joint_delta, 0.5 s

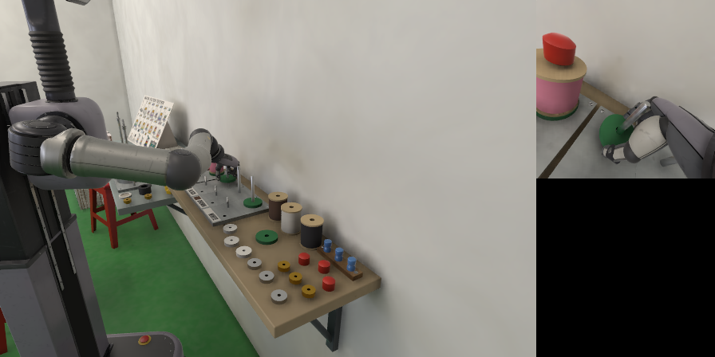R joints 77 4 88 97 -137 -66 90, 426 240 35, -10 30 -95, 95 31 0, 34, tips 14 6 104, 13 68 105, 5 38 52, -9 36 47. Torso joints 759. Base. Camera 491 -835 462, 7 92 -38, 100 -7 -1

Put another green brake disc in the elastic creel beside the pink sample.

R490499488494486511506485t500514499i500486499m500500500r500500500 B500500500
